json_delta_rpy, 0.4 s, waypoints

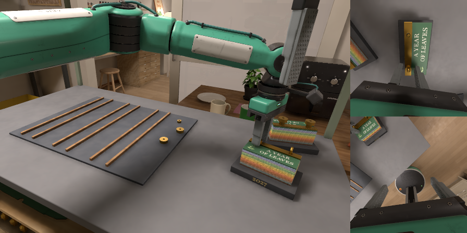R 498 -60 334, 0 0 -100, 0 -100 0, 110. L 731 169 95, 0 0 -100, -98 -19 0, 30. Base. Camera 269 -131 387, 48 76 -43, 86 -51 4

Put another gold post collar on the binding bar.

{"right": {"position": {"x": 0.0, "y": -0.1, "z": 0.0}, "rotation": {"roll": -0.1, "pitch": -0.1, "yaw": 0.0}}, "left": {"position": {"x": -2.8, "y": 22.6, "z": 35.4}, "rotation": {"roll": 0.0, "pitch": -0.1, "yaw": 0.0}}, "base": {"forward": 0.1, "left": 0.0, "turn_left": 0.0}}
